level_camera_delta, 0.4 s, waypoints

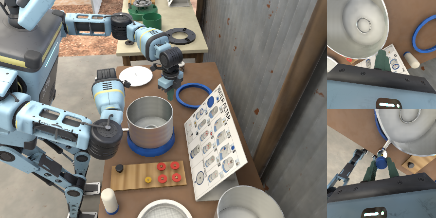R -229 791 785, -1 100 0, 78 1 -62, 31. L 24 736 838, 0 100 1, 68 0 73, 0. Base. Camera 962, -1 69 72, 100 1 0

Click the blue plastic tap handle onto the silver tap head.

R503527500500500500469 L500531500
